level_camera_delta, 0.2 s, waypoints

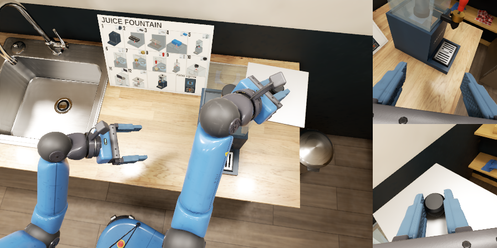R 208 560 274, 70 50 51, 60 -4 -80, 29. L -157 722 182, 80 58 18, 22 0 -97, 83. Base. Camera 992, -2 95 32, 100 2 0

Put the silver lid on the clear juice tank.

R440500521500494499471 L500500500 B500500500
